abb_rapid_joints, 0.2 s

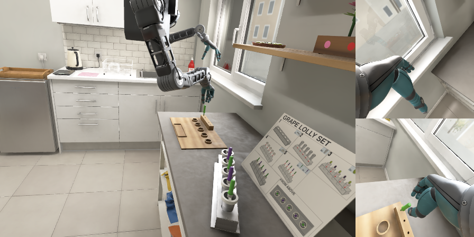R joints 20 2 -70 88 12 -57 12, 330 195 142, 0 -1 -100, 50 87 0, 33, tips 15 23 124, 24 70 125, 6 71 125, -10 40 66. L joints -45 39 55 133 64 -74 -3, 323 499 383, 0 0 -100, -100 0 0, 96, tips 15 12 123, 21 -106 124, 4 -106 125, -13 -107 122. Torso joints 635. Base. Camera 334 -1195 553, -12 92 -37, 98 16 8
T_ROB_R: MoveAbsJ [20.1,2.0,-70.4,88.3,12.0,-57.1,12.4], vmax, fine, tool0;
T_ROB_R: g_MoveTo 33.1;
T_ROB_R: Set_thumb [14.6,22.5,124.3];
T_ROB_R: Set_index [23.9,70.3,125.4];
T_ROB_R: Set_middle [6.4,70.9,125.1];
T_ROB_R: Set_ring [-9.9,40.2,65.8];
T_ROB_L: MoveAbsJ [-44.5,38.8,55.2,132.8,64.4,-73.7,-2.6], vmax, fine, tool0;
T_ROB_L: g_MoveTo 96.0;
T_ROB_L: Set_thumb [15.0,12.0,123.1];
T_ROB_L: Set_index [21.1,-105.7,124.2];
T_ROB_L: Set_middle [4.0,-106.2,125.3];
T_ROB_L: Set_ring [-12.5,-106.9,121.5];
Set_torso [635.1];
Set_base [0.0,0.0,0.0];

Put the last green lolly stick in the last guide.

T_ROB_R: MoveAbsJ [19.7,1.7,-70.7,85.9,11.7,-54.8,12.1], vmax, fine, tool0;
T_ROB_R: g_MoveTo 23.8;
T_ROB_R: Set_thumb [14.6,27.5,124.3];
T_ROB_R: Set_index [23.9,65.3,125.4];
T_ROB_R: Set_middle [6.4,65.9,125.1];
T_ROB_R: Set_ring [-9.9,40.3,65.5];
